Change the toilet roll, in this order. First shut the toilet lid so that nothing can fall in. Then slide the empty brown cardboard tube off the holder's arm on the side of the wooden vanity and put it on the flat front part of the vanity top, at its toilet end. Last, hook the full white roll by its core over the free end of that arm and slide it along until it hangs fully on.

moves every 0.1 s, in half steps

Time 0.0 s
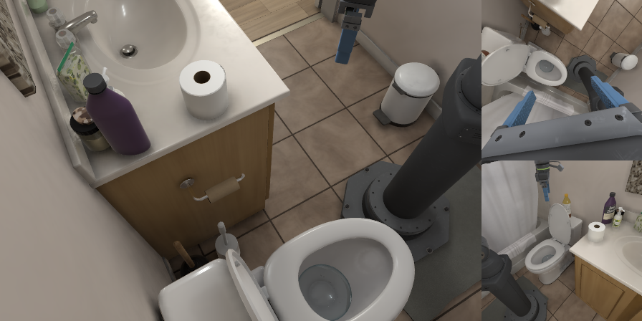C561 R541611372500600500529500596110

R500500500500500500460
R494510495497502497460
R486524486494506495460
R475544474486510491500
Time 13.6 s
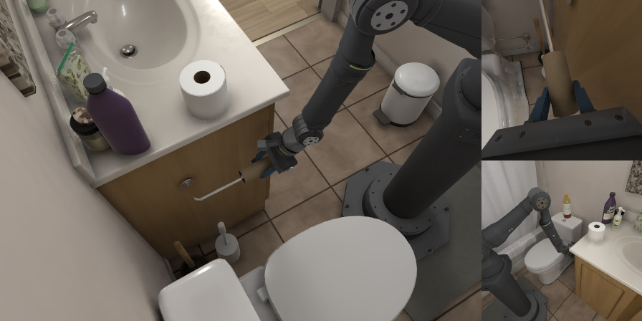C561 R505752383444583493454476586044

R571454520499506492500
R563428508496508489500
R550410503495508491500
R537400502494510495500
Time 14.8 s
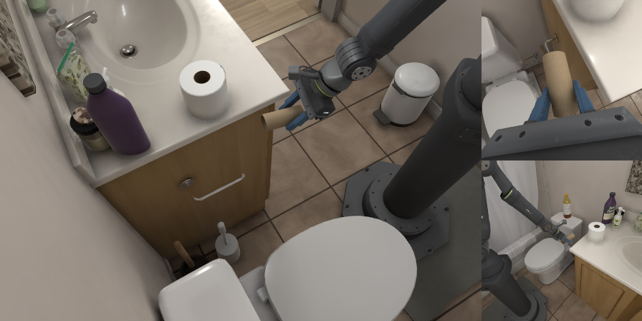C561 R520690387441581493473488596044

R484404528491518508500
R469418550491524505500
R451448571493528502500
R440478585494528498500
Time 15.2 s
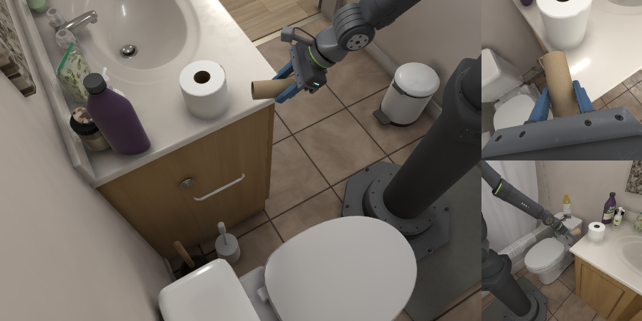C561 R515676396438579498488493599044

R434498591495528496500
R436506592495528496500
R437510591495526496500
R441514583495524496500
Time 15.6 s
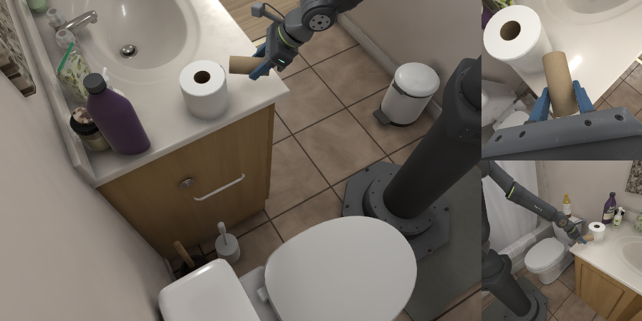C561 R499677417442581508510498599044

R449528561495520493500
R460542539496516492500
R473546519496510492500
R488538505498504496500
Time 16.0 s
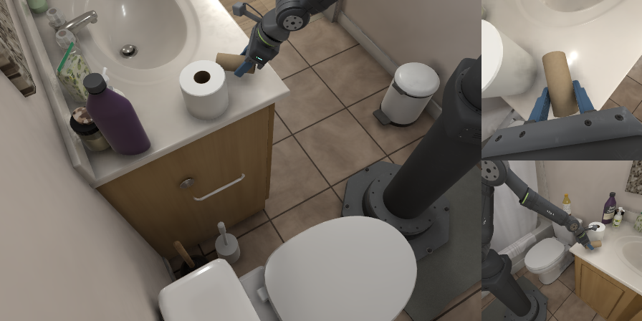C561 R492685425448584511520500598044

R496530499500502497500
R498522499
R500510500
hold
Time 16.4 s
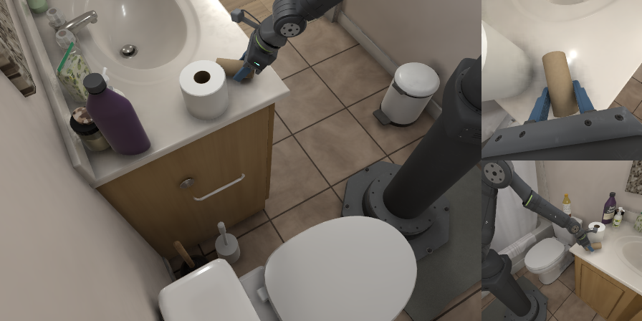C561 R492689424448585511521500598044

hold
hold
R501500498500500500516
hold
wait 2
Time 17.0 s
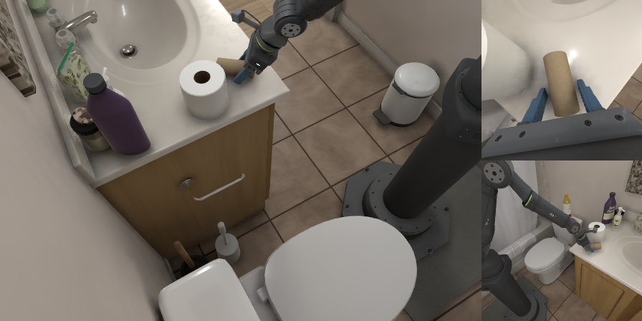C561 R492689424448585511521500598060

R503492500
R506476499
R508456499503498497500
R507438498504494493500
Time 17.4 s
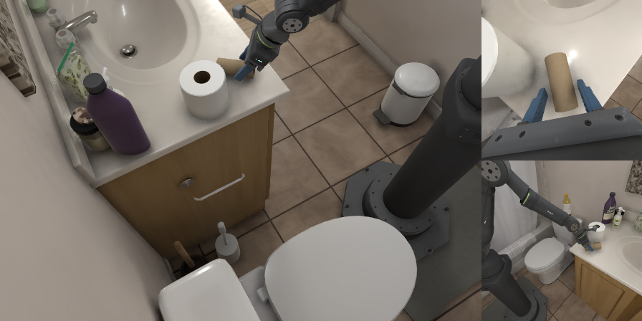C561 R493684424449585511520499598060

R504422498506490487500
R503410500505488481500
R498410490506484477500
R489428475505480475500
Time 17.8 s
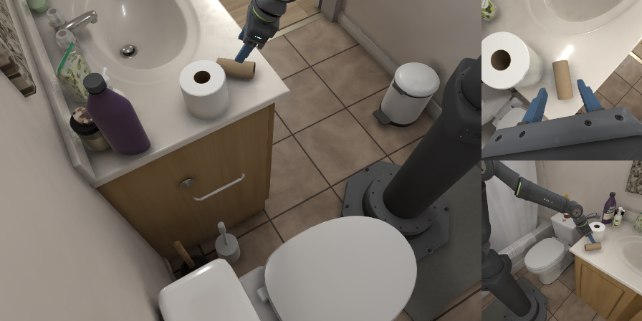C561 R493666423459591511511493599060

R478452461503476474500
R470476449501476474500
R463492438499476473500
R463500435501474474500
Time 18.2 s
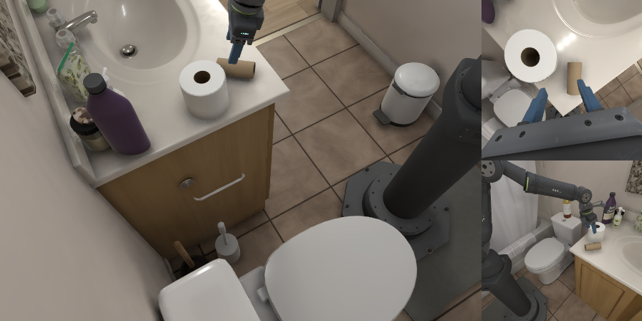C561 R489659415473596507494491599060

R460502435499474476500
R460502435498474477500
R462502437497474479500
R466502441497476482500
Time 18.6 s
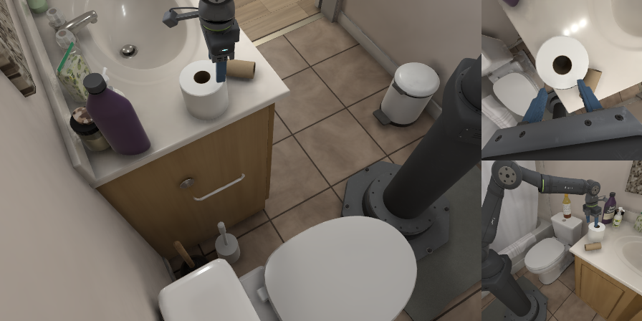C561 R480659399492600502471496596060

R470502452497480485500
R480500468498486490500
R487500481499492494500
hold
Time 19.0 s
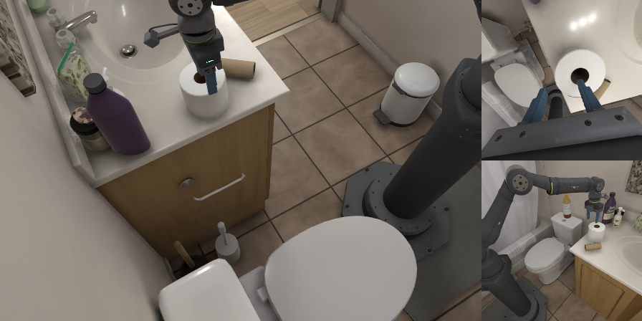C561 R475659392500600500460500592060

hold
hold
R500500500
R500508503
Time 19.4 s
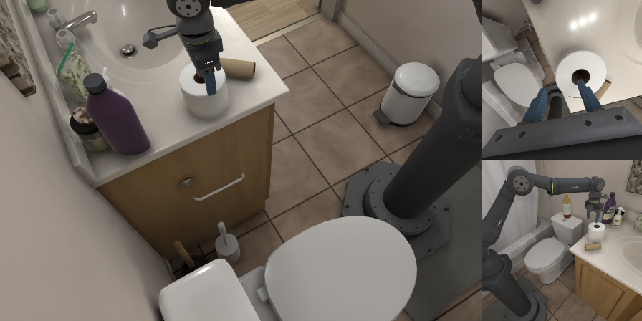C561 R475660391500600501460500592060

R499524507
R499540510
R501550506
R499548502
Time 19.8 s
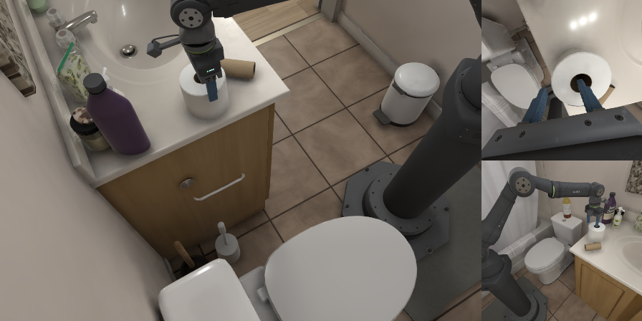C561 R475668393500600500460500592060

R500542500
R500528500
R500514500
hold
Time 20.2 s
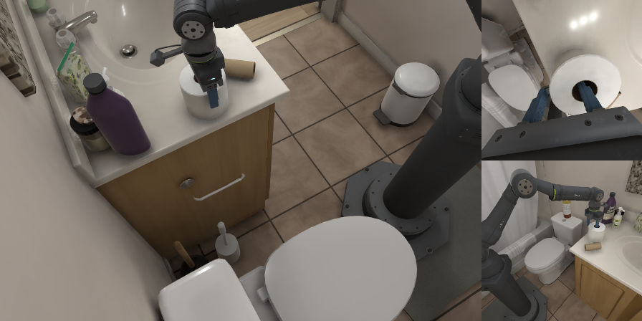C561 R474673393500600500460500592060

hold
R500498500500500500463
hold
hold
hold
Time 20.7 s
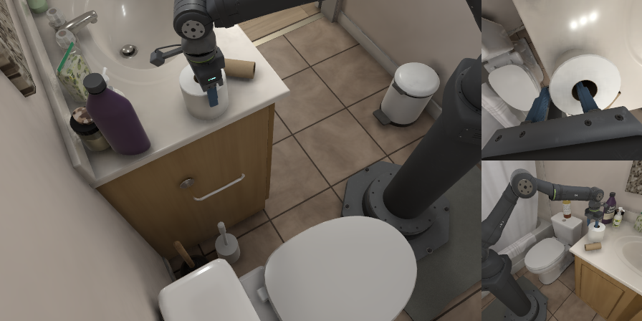C561 R474673393500600501460500592042

hold
hold
hold
hold
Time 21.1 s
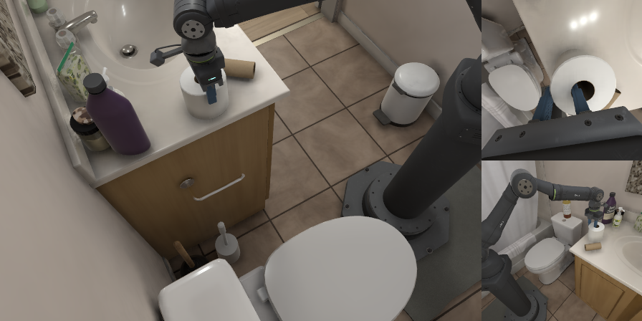C561 R474673393500600500460500592034

R501482498
R504462495499500502500
R511452481501496508500
R524454465504494517500
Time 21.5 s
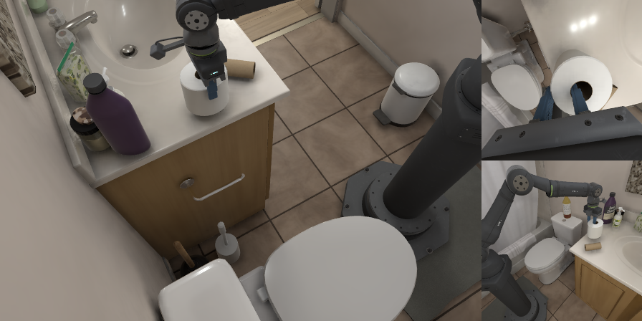C561 R476666390496600501459498591033

R541470448506490524500
R557486444506486531500
R570500444503484534500
R582502454502484535500
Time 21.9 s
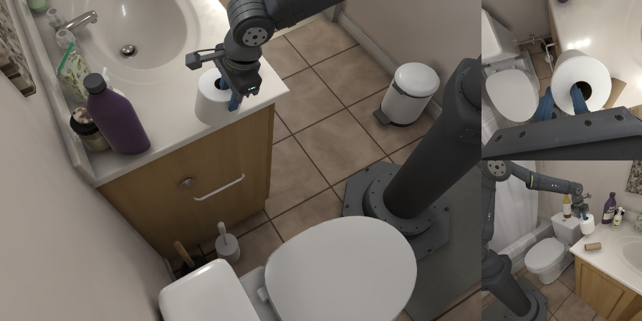C561 R489663379473596502452485586032

R589510465500484534500
R593514473497484534500
R590528479496484533500
R582540483493484530500
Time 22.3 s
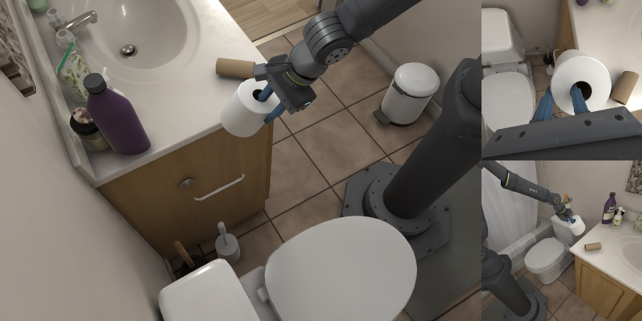C561 R508668373450586496447473581032

R574558486488484529500
R562572492487486528500
R545586496485488524500
R533598498483490520500
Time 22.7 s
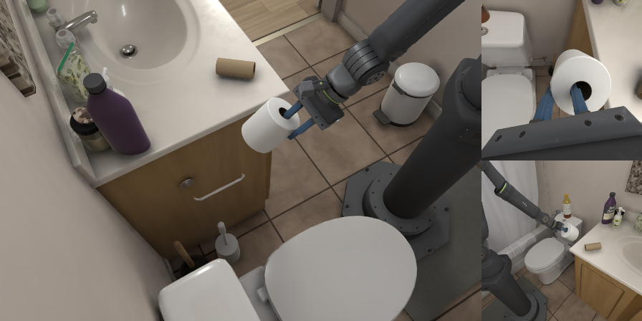C561 R519682372436575484445470578032

R520602501479494516500
R511602506478496513500
R508602506477498512500
R508604506474498515500
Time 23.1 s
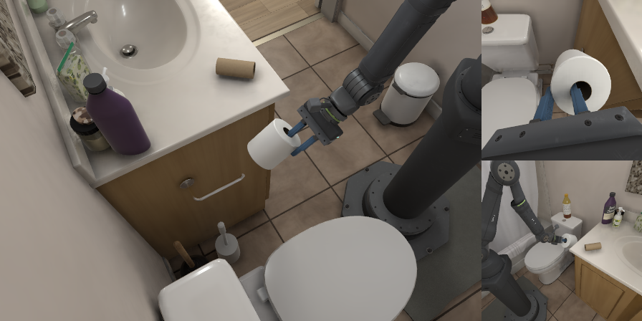C561 R523706372429564469445478581032

R506604508472500515500
R505604509469502516500
R501596508468504520500
R497590510468504523500
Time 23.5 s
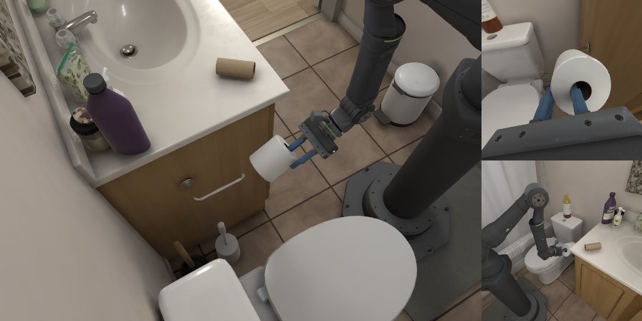C561 R523728374421545458449490585032

R491580511471504523500
R490572512472504524500
R487564513474504528500
R484556513477502530500
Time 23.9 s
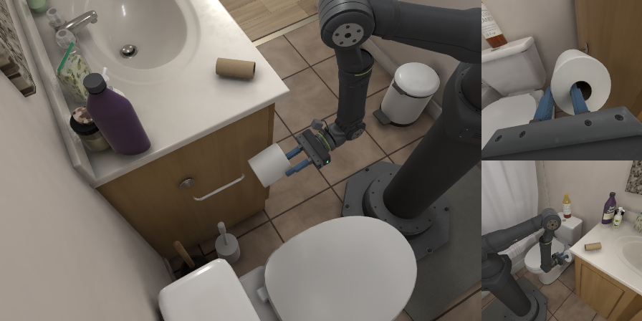C561 R521743377414521453452498588032

R484546510480502530500
R484538507484502526500
R480524502489502517500
R477514496494500511500
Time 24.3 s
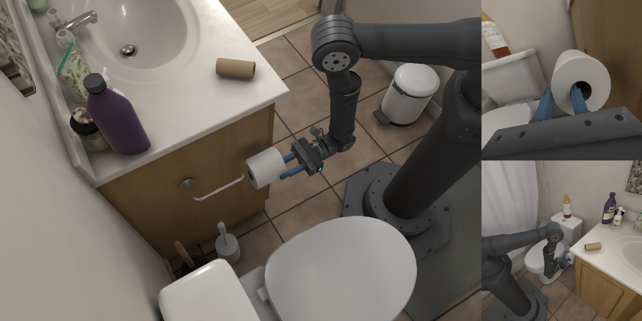C561 R517750378412502453453500588032

R484504494
R494502498499500502500
hold
hold
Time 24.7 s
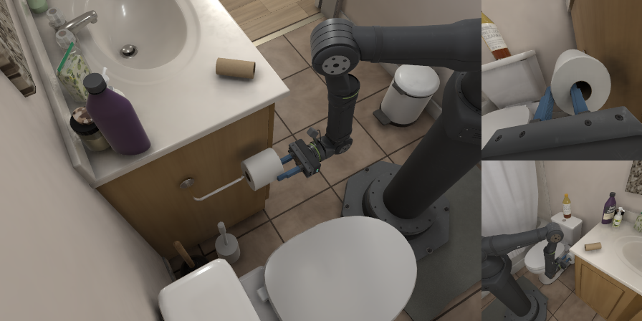C561 R515750377412500453453500588032

R486500491
R472500484
R463498479
R460498480
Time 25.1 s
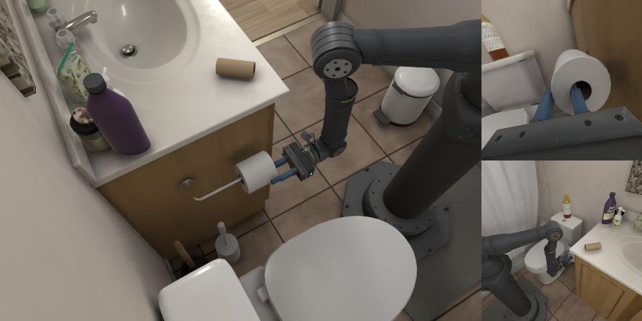C561 R509750374412500453453500588032

R454500474
R446500471502500501500
R443500468
R445500470
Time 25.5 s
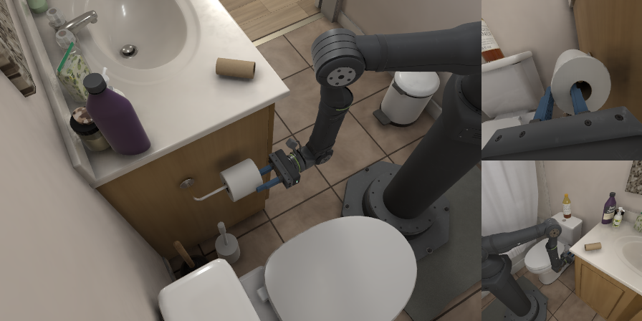C561 R499750368412500453453500588032

R446502471
R445504472
R452506476
R460510480
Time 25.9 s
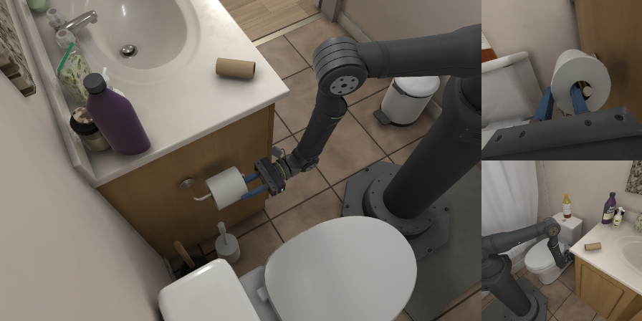C561 R487751362412500452452500588032

R470512486
R479512491
R488508495
hold
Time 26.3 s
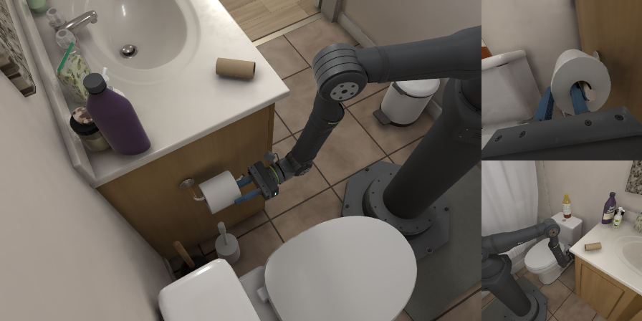C561 R483754360412500453453500588032

hold
hold
R500500500500500500510
R500500500500500500508
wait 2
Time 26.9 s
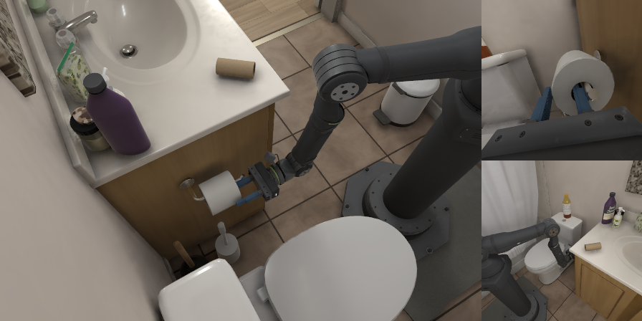C561 R483754359412500453453500588040

hold
hold
R499502504
R499508504
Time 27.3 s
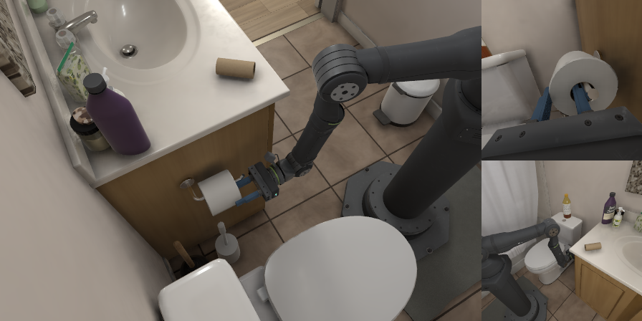C561 R483754360412500453453499588038

R498512506498500499514
R498512509
R501504508
R506502505
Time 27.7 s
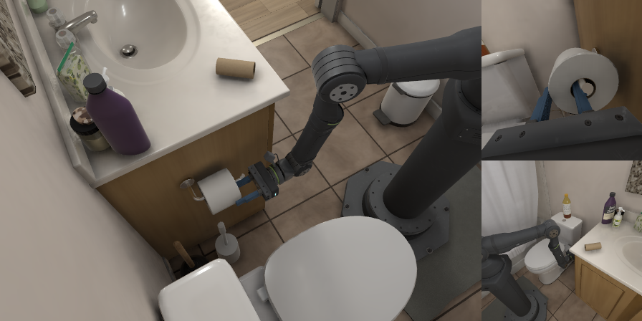C561 R483755361412500453453500588040

R515500507
R523500514
R534500518
R545500521
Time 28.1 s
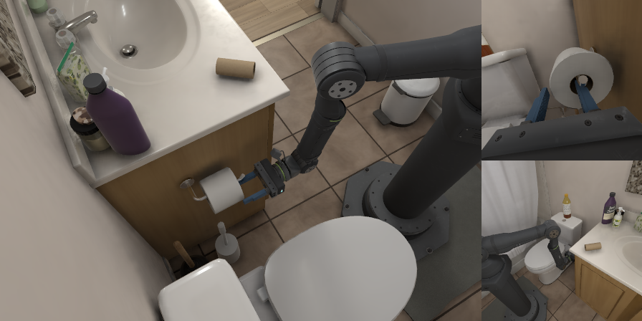C561 R489755364412501453453500588052

R555498522500500500528
R562496516
R569494511
R566494505
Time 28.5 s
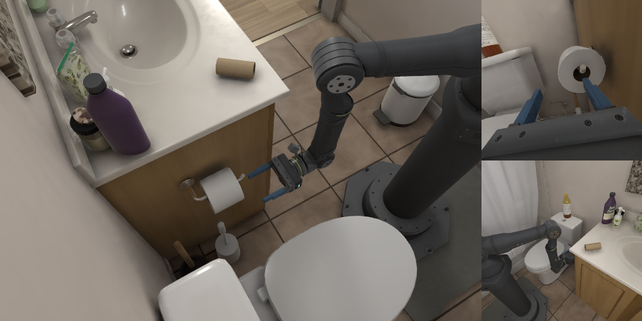C561 R501755367412501453453500588080

R554494504
R540494502
R524496502
hold
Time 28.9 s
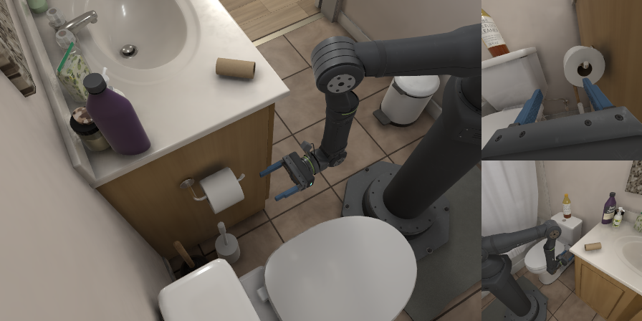C561 R510753368412501453453500588080

hold
hold
hold
hold
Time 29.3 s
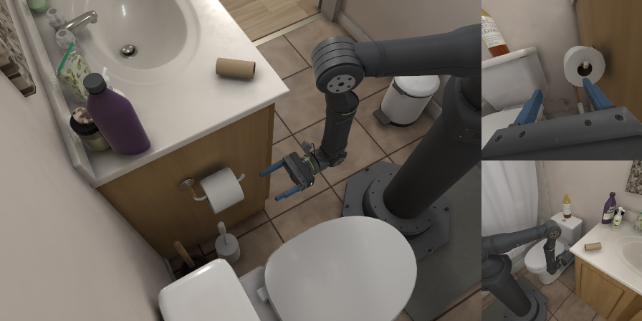C561 R510753368412500453453500588080

hold
hold
hold
hold
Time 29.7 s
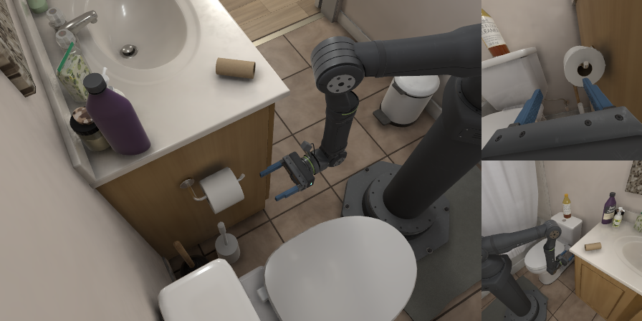C561 R510753368412500453453500588080

done
